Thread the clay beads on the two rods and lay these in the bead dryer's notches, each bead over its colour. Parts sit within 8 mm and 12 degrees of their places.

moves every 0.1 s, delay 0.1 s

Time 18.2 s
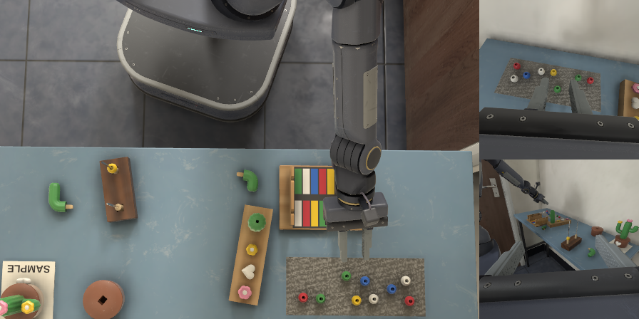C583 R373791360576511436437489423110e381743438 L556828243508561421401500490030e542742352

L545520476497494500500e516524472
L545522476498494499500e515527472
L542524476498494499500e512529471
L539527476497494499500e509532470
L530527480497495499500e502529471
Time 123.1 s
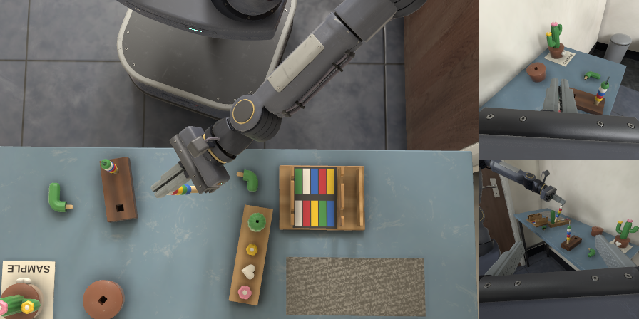C583 R373791360576511436437489423110e381743438 L463804275425546452453514587003e559749355

L545500501502505481500
L546502499501504481500
L545505498501504481500
L546508496501504481500
L546511495500503481500
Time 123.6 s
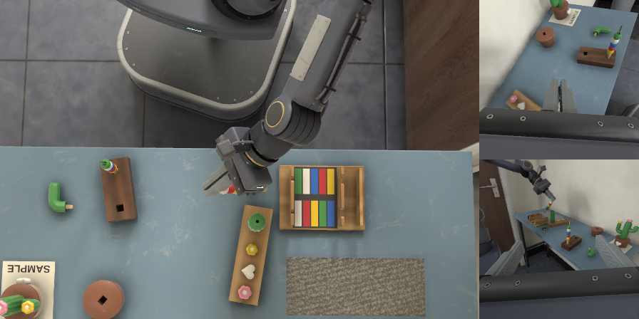C583 R373791360576511436437489423110e381743438 L487804275441570459467525591003e553740367

L545515494499502481500
L543519493498502481500
L540525491497502481500
L535531491497502481500e507507488
L530537492497501481500
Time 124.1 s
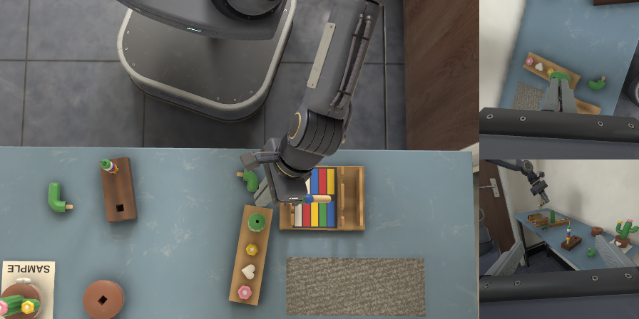C583 R373791360576511436437489423110e381743438 L510814271467585460482537591003e553741366

L525542493496500481500
L518545495495500481500
L511542497495500483500
L505533499495500487500
L502522500496500492500
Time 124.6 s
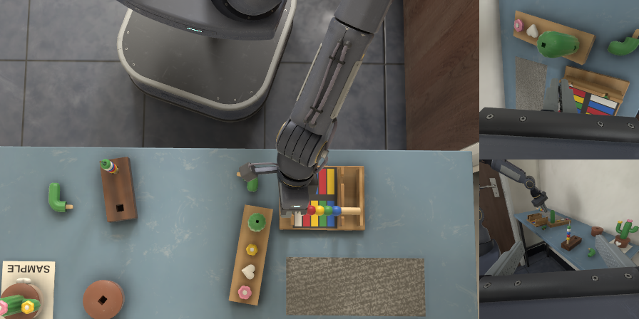C583 R373791360576511436437489423110e381743438 L522836267496588453497547588003e553745355

L501514501498500495500
L500507501499500497500
hold
hold
hold
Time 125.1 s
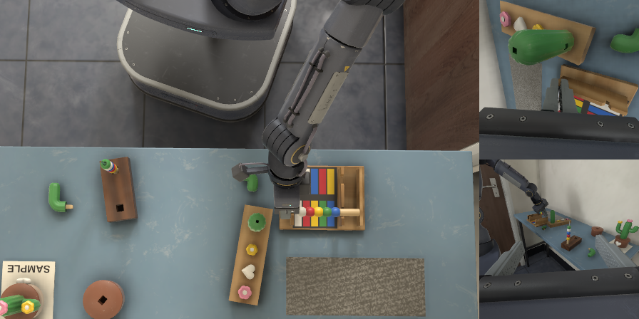C583 R373791360576511436437489423110e381743438 L522843267504586450502550586003e551746351

L501504501
L501509501500499500500
L500511501e503506492
L500511501
L501509501
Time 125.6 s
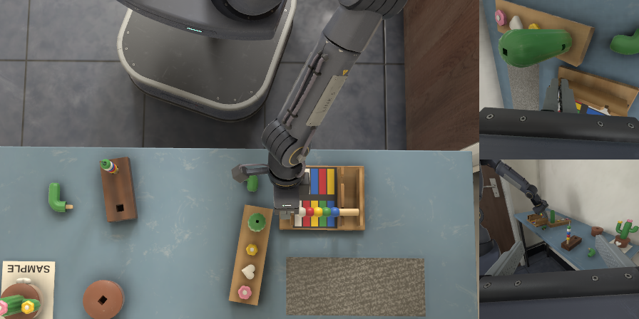C583 R373791360576511436437489423110e381743438 L522846267504586450501550587003e551747349

L500507501
L500505501
L500503500500500500528
L501501500
hold
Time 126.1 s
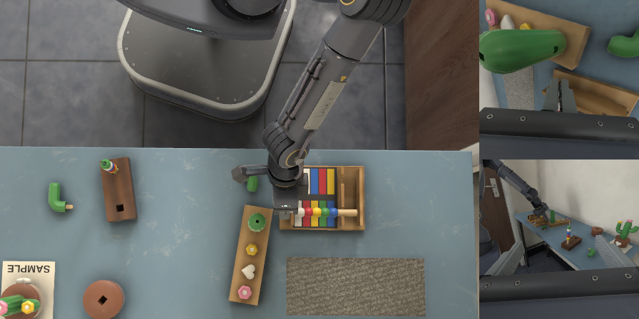C583 R373791360576511436437489423110e381743438 L522850267504586450501550587003e551749346

hold
hold
hold
hold
hold
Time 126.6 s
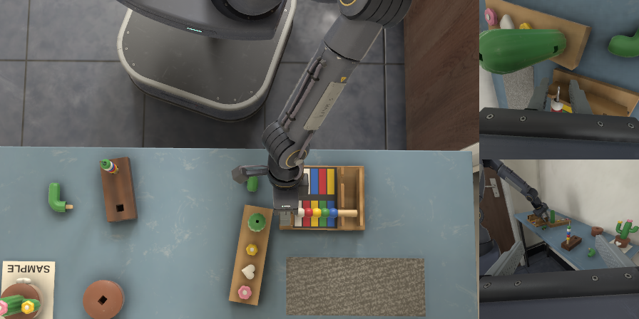C583 R373791360576511436437489423110e381743438 L522850267504586450501550587031e551749346

hold
hold
hold
L499488506502499503500
L497476512503498506500
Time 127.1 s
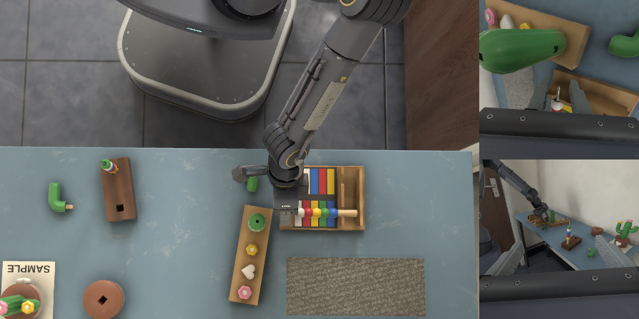C583 R373791360576511436437489423110e381743438 L522850267504586450501550587031e551749346

L492466518504497508500
L486463523506497510500
L479462527506497512500
L474465528505496513500
L468469528505495514500
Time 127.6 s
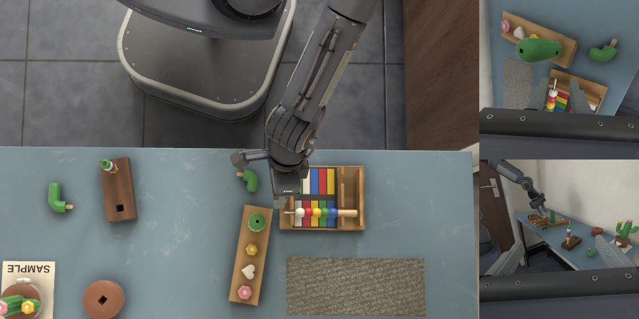C583 R373791360576511436437489423110e381743438 L516834276493590457489542590031e551741362

L463473527505495514500
L460478525504495514500
L457481522503495514500
L455484519503494514500
L453486517503494514500
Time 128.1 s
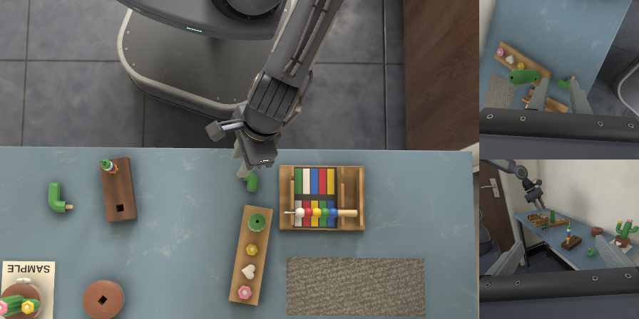C583 R373791360576511436437489423110e381743438 L496820290474589463472530591031e546736375

L451489514502494515500
L449491512501493515500
L448493508501492515500
L451494505500493514500
L464496503500495511500
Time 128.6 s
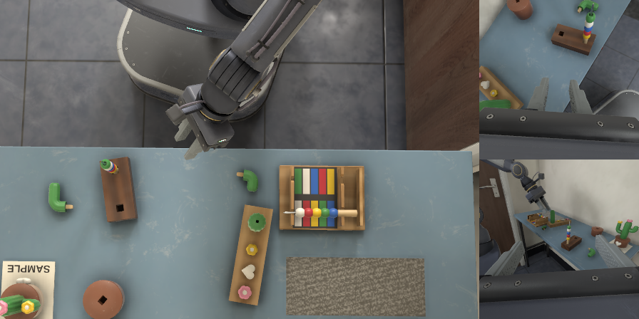C583 R373791360576511436437489423110e381743438 L470815297456581461454517587031e546736372

L479498501499497507500
L487500500499498505500
L489500500500498504500
L488499500500498504500
L488498499499497504500
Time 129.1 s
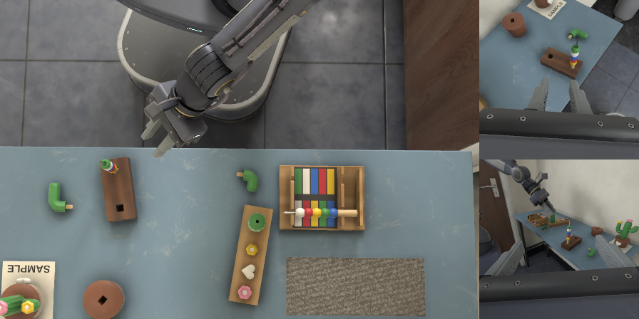C583 R373791360576511436437489423110e381743438 L457814298448575458447510584031e543737366

L488499500499498504500
L487498500499498504500
L483500497499496505500
L476500496499495507500
L474501495499495507500
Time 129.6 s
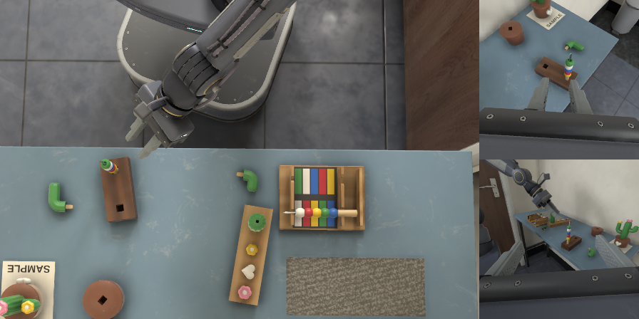C583 R373791360576511436437489423110e381743438 L449814297445570455442507581031e534734367

L477502493498495507500
L478505492498495508500
L483505492498496507500
L491503496
hold
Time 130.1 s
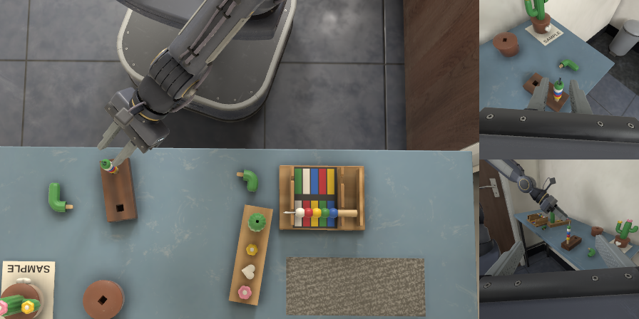C583 R372791360576511436437489423110e381743438 L436816293440561448434500576031e519733365

hold
hold
L498503497
L494507493
L493508492
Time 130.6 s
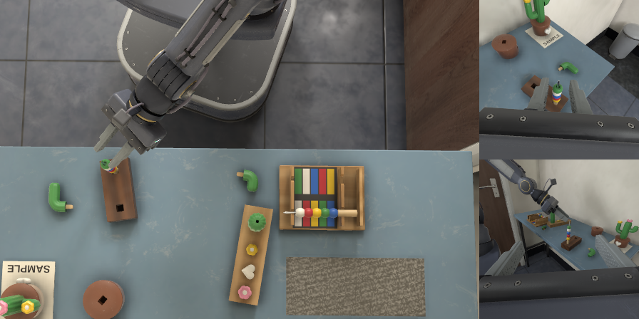C583 R373791360576511436437489423110e381743438 L435817292440561448434500575031e517733364

L494506494
L497504497
L499502498
hold
hold
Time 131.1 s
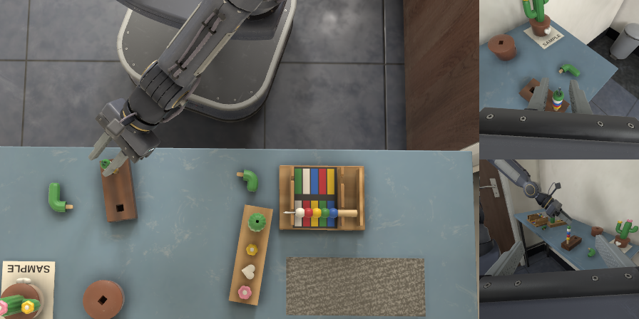C583 R372791360576511436437489423110e381743438 L432820289440561448434500575031e513735359

hold
L501499501500500500469
hold
hold
hold
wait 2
